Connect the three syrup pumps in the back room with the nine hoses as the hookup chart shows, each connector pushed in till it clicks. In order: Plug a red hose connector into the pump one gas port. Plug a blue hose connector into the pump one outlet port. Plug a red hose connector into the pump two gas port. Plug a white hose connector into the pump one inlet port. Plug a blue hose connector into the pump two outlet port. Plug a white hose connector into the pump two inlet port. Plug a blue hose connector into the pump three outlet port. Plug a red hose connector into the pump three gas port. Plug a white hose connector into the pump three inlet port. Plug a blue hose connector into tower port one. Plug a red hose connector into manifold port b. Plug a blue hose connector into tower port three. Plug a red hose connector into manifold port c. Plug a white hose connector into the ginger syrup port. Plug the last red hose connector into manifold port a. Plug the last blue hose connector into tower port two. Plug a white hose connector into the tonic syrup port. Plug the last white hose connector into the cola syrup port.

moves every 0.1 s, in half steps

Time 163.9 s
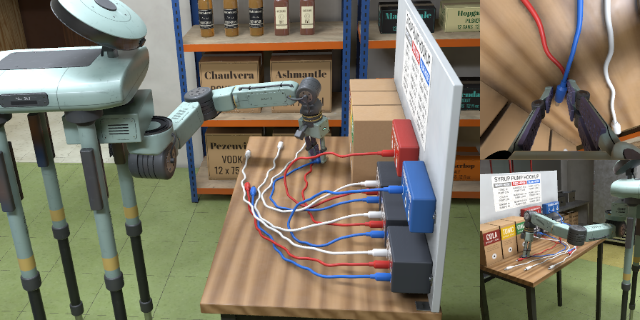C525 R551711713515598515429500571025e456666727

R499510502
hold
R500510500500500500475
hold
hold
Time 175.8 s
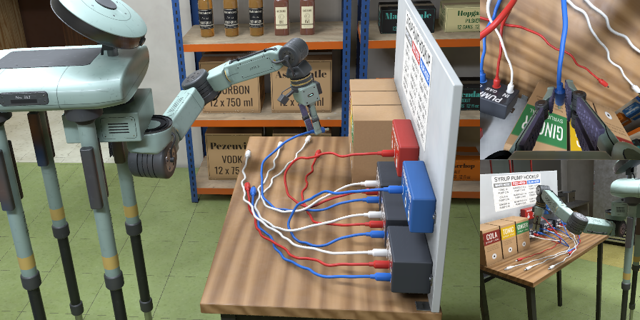C525 R545673683526597501470507595017e458650724

R471452404495512497500e517472484
R475458401496510498500e526472480
R479466397496510498500e533472476
R483474394496510498500e537472472
R485482391496508500500e542470467
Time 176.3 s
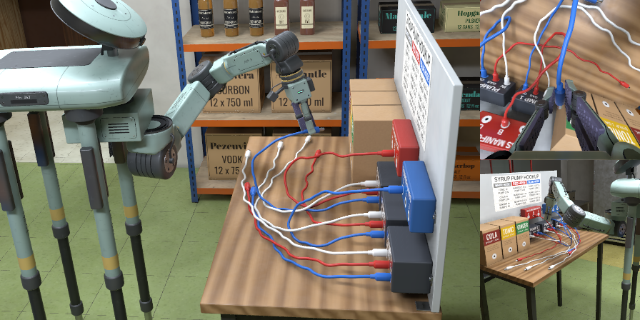C525 R538662655529596496480510597017e465642718

R486488392496506500500e544470462
R488490392496506500500e546472459
R489490391496506500500e550472451
R489490391496506500500e547470448
R491490392496506498500e559486443
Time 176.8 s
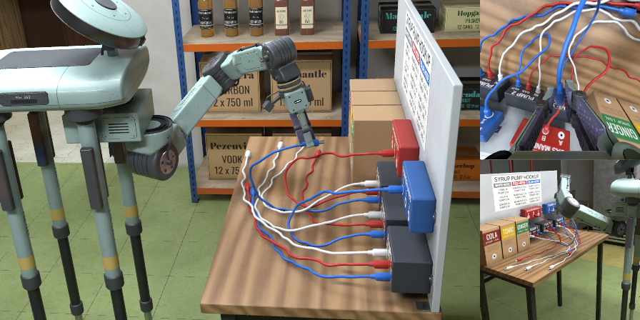C525 R534659625528596491485513598017e477633705

R488490392496506498500e569498437
R488492388497508501500
R489492391497508501500e559494425
R489490391496506498500e560502419
R491492392496506498500e549496418
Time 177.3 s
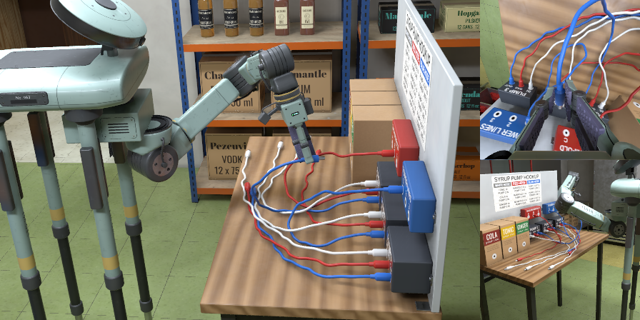C525 R531657599528595488491515599017e495632685

R497494393496506500500e548502412
R515500393496508500500e551518409
R535508399496510498500
R553520410496512498500
R568524420495512497500
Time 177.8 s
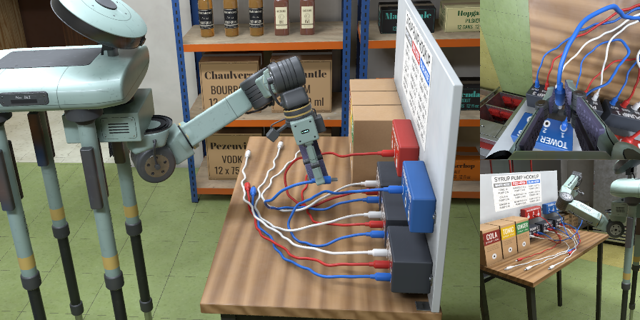C525 R537658568526595484499517599017e506634660

R580528429494512499500
R584530433496512500500e519524433
R586532434496512498500e514522429
R580528440497510496500e511522431
R573520455497508496500e507518438
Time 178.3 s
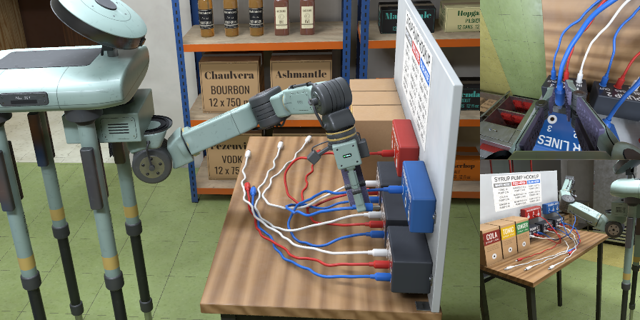C525 R558666549523595479510520598017e511641640

R563512470e502512452
R545504487496502498500e501508471
R529502497e500502487
R516500504e499500497
hold
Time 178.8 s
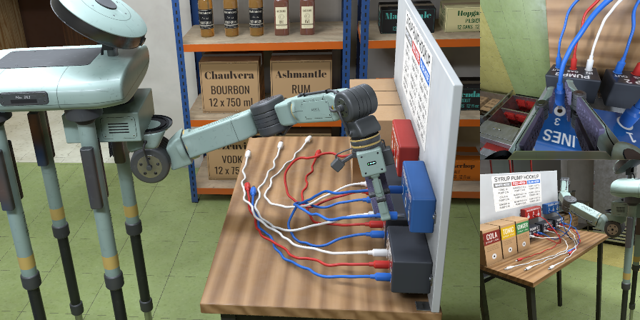C525 R568667545524594477512521597017e511642632

R502498501
hold
hold
hold
R505500498
R511500497500498500500
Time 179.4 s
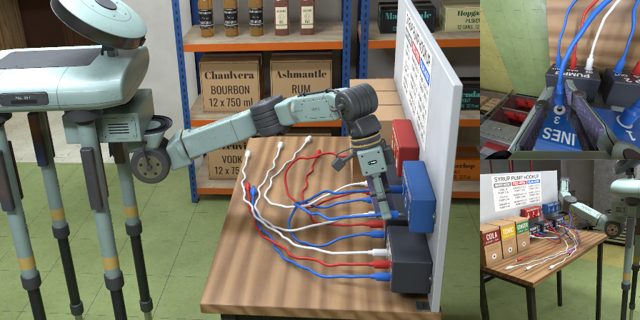C525 R569667545524594477512521597017e511642631

R509500496
R508498497
R509498500
R509500500
hold
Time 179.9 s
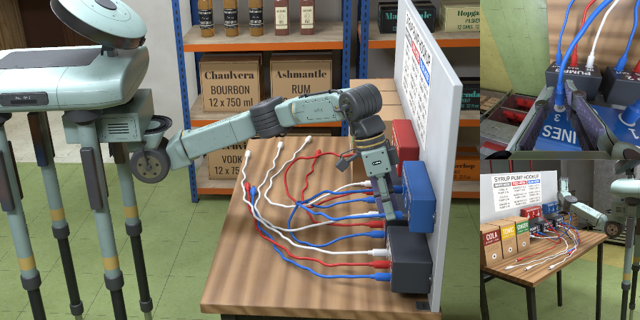C525 R571667544524594477512521597017e511642629

hold
hold
R497498501
R491500500
R488498501
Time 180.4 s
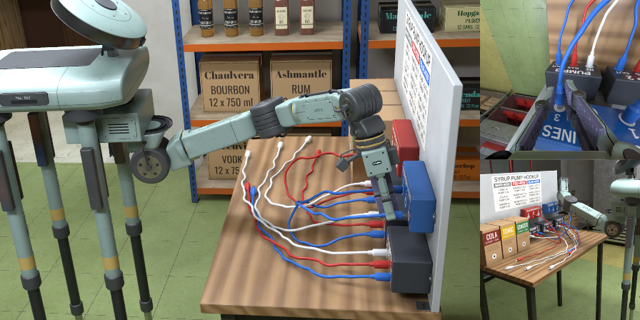C525 R571667544524594477512521597017e511642630

R490498502
R495500502
hold
hold
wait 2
R501502498
